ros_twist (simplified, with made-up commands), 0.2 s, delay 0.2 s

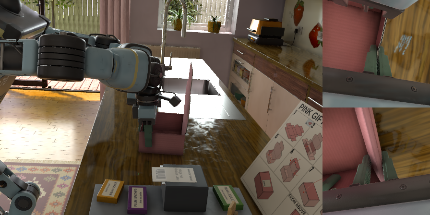R 579 -158 828, 8 -1 -100, -9 -100 0, 22. L 559 -60 830, -3 -39 -92, -100 9 -1, 2. Base. Camera 542 -1143 1270, 6 95 -32, 100 -5 7

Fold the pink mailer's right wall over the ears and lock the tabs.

right_twist: {linear: {x: -0.002, y: -0.041, z: 0.010}, angular: {x: 0.00, y: 0.00, z: 0.00}}
right_gripper: {position: 0.000}
left_twist: {linear: {x: 0.000, y: 0.000, z: 0.000}, angular: {x: 0.00, y: 0.00, z: 0.00}}
left_gripper: {position: 0.000}
cmd_vel: {linear: {x: 0.000, y: 0.000}, angular: {z: 0.00}}
